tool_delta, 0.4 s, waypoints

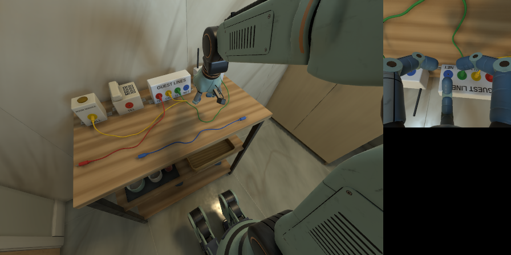R 41 359 458, -12 91 40, -99 -13 0, 31, tips 0 -23 133, 21 12 133, -20 12 133. Base. Camera 460, 0 78 63, 100 0 0

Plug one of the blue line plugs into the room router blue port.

R513429485510518545499t500500499i501500500m500500501 B500500500
